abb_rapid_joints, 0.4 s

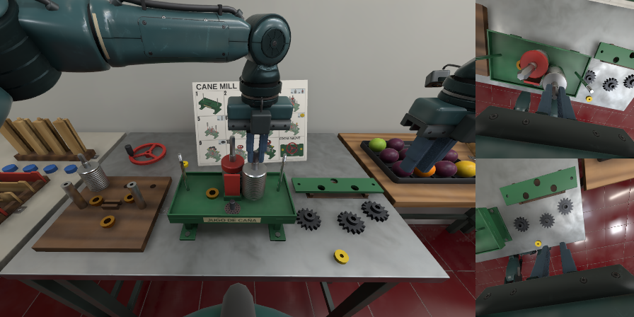R joints 108 70 -83 110 -75 111 -136, 384 -336 211, 0 0 -100, -1 -100 0, 21. L joints 118 6 -101 82 119 -87 73, 432 -38 196, 0 0 -100, 0 -100 0, 12. Torso joints 292. Base. Head 0 38. Camera 116 0 433, 79 0 -61, 0 -100 0
T_ROB_R: MoveAbsJ [108.3,70.1,-82.7,110.3,-75.0,110.6,-136.3], vmax, fine, tool0;
T_ROB_R: g_MoveTo 20.7;
T_ROB_L: MoveAbsJ [118.2,6.4,-101.0,82.4,119.1,-86.8,72.6], vmax, fine, tool0;
T_ROB_L: g_MoveTo 11.8;
Set_torso [292.4];
Set_base [0.0,0.0,0.0];
Set_head [0.1,37.8];

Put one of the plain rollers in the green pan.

T_ROB_R: MoveAbsJ [108.3,70.1,-82.7,110.4,-75.0,110.5,-136.2], vmax, fine, tool0;
T_ROB_L: MoveAbsJ [118.0,6.4,-101.0,82.6,118.9,-86.6,72.7], vmax, fine, tool0;
T_ROB_L: g_MoveTo 0.0;
Set_head [0.0,37.8];
